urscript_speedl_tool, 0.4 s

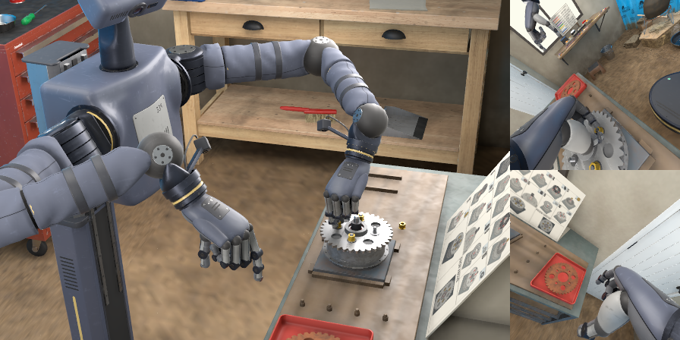R -66 724 1003, 0 100 0, 91 0 -42, 56, tips 15 -1 125, 15 95 126, 6 44 74, -10 40 65, -22 39 59. L 145 860 1347, 0 100 0, 56 0 83, 0, tips 15 -36 124, 16 -58 125, 7 -44 63, -10 -41 57, -22 -42 52. Base. Camera 1826, -2 48 88, 100 4 0

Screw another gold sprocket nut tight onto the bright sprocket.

speedl(in_tool([0.000, 0.000, 0.000, 0.00, 0.00, 0.00]), a=5) # right
rq_move(106) # right
set_thumb([0.000, 0.000, 0.000]) # right
set_index([0.000, 0.000, 0.000]) # right
set_middle([0.000, 0.000, 0.000]) # right
set_ring([0.000, 0.000, 0.000]) # right
set_little([0.000, 0.000, 0.000]) # right
speedl(in_tool([0.000, 0.000, -0.017, 0.00, 0.01, -0.04]), a=5) # left
rq_move(242) # left
set_thumb([-0.006, 0.073, 0.028]) # left
set_index([-0.010, -0.071, 0.029]) # left
set_middle([0.000, 0.000, 0.006]) # left
set_ring([0.000, 0.000, 0.000]) # left
set_little([-0.001, 0.002, 0.002]) # left
set_base([0.000, 0.000, 0.000])
